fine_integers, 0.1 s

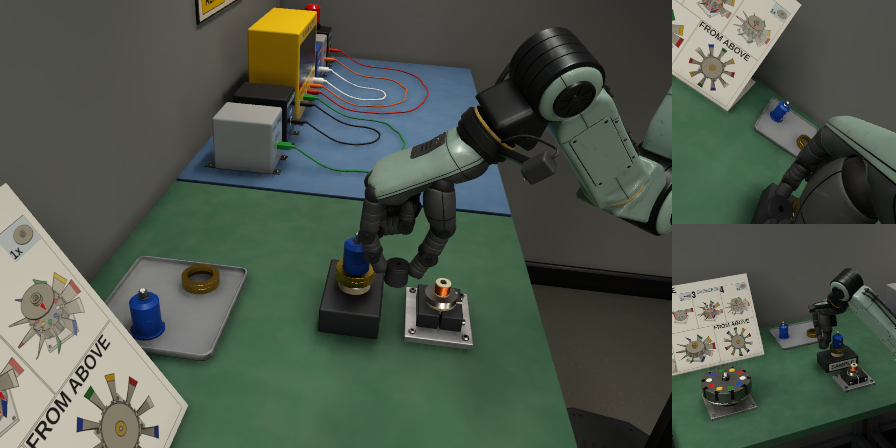R 468 372 140, 1 1 -100, 99 12 1, 11, tips 20 34 148, 22 75 150, 9 54 76, -13 52 68. Camera 385 929 517, 24 -83 -51, -95 -31 6
46833,37199,14014,20803,23465,220,1148,1971,3381,14832,2158,7506,15017,850,5373,7622,-1338,5195,6775

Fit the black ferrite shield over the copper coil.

43405,33222,13403,20825,23477,-15,0,2104,4529,14576,2271,6380,14711,849,5351,7641,-1337,5203,6776
